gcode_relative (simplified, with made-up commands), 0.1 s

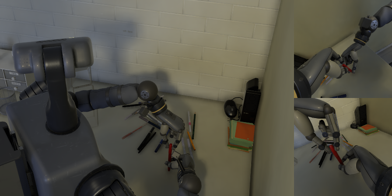R 470 133 50, -22 79 -58, 96 27 1, 0, tips 16 37 124, 16 58 125, 6 45 63, -10 43 55, -22 42 51. L 473 136 130, -12 -13 -98, -66 75 -2, 1, tips 16 -34 124, 16 -55 126, 7 -45 63, -10 -43 56, -22 -42 51. Camera -166 -720 1190, 41 67 -62, 85 -52 1

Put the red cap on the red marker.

T2 G91 G1 X0.0 Y0.0 Z0.0 A0.0 B0.0 C0.0 S0.0
T2 M100 (thumb) 0.2 5.5 2.6
T2 M100 (index) -0.9 -5.6 2.3
